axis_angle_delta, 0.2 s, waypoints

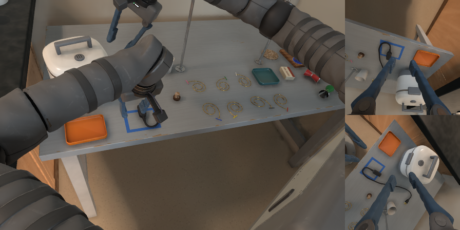R 660 -64 1064, 31 27 -91, 84 37 40, 37. L 518 -10 939, 32 -9 -94, 30 95 1, 40. Camera 137 270 1473, 42 -51 -75, -67 -74 12

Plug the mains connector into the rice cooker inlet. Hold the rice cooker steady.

right position: 9.9 4.1 -1.8; rotation: 0.17 -0.36 -0.92 24.4
left position: 4.9 -6.4 -6.6; rotation: -0.29 -0.76 -0.59 9.8
